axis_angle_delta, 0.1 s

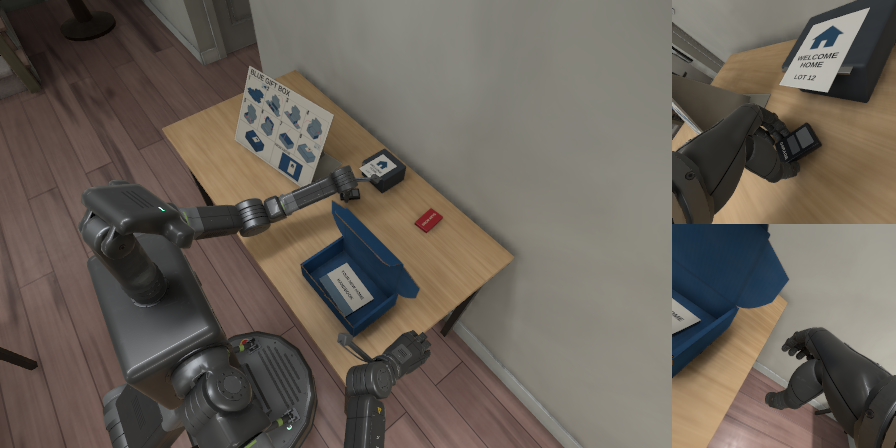R 424 -305 123, 20 3 -98, 97 11 21, 73, tips 15 3 124, 21 91 125, 4 91 125, -12 91 121, -27 92 108. L 646 272 15, 0 1 -100, -50 -86 -1, 42, tips 15 -13 125, 21 -69 126, 4 -70 125, -12 -69 122, -28 -79 110. Base. Camera 146 -445 1091, 30 48 -83, 83 -55 -1

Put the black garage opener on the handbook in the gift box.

right position: 0.0 0.0 0.0; gripper: 7.3; thumb: 0.0 0.1 0.0; index: 0.0 0.0 0.0; middle: 0.0 0.0 0.0; ring: 0.0 -0.1 0.0; little: 0.0 0.0 0.0
left position: 0.0 0.0 0.0; gripper: 3.9; thumb: 0.1 0.0 0.0; index: 0.0 0.0 0.0; middle: 0.0 0.5 0.0; ring: 0.0 0.5 0.0; little: 0.0 0.4 0.0
base: 0.0 0.0 0.0
